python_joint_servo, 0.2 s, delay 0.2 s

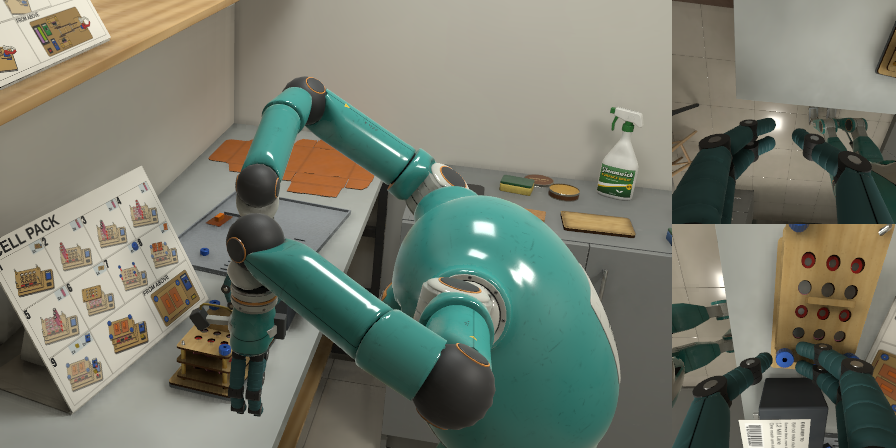R joints 147 40 -97 103 120 -74 91, 410 36 102, 1 0 -100, 100 -9 1, 25, tips 0 -21 146, 12 21 146, -12 20 146. L joints 126 115 -74 120 -64 104 -58, 361 392 171, 0 0 -100, -8 -100 0, 17, tips 0 18 145, 12 -17 146, -12 -17 147. Torso joints 382. Base. Camera 229 1321 858, 3 -91 -41, -100 -6 6
right.servo_j([2.568, 0.704, -1.692, 1.800, 2.097, -1.288, 1.580])
right.gripper.move(0.025)
right.move_thumb(0.000, -0.021, 0.146)
right.move_index(0.012, 0.021, 0.146)
right.move_middle(-0.012, 0.020, 0.146)
left.servo_j([2.194, 2.000, -1.289, 2.090, -1.116, 1.817, -1.012])
left.gripper.move(0.017)
left.move_thumb(0.000, 0.018, 0.145)
left.move_index(0.012, -0.017, 0.146)
left.move_middle(-0.012, -0.017, 0.147)
torso.move(0.382)
base.move(0.000, 0.000, 0.000)

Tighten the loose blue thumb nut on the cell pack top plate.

right.servo_j([2.468, 0.711, -1.562, 1.799, 2.015, -1.386, 0.690])
right.move_index(0.012, 0.022, 0.146)
left.servo_j([2.196, 1.999, -1.288, 2.089, -1.115, 1.820, -1.011])
left.gripper.move(0.018)
left.move_middle(-0.012, -0.016, 0.147)
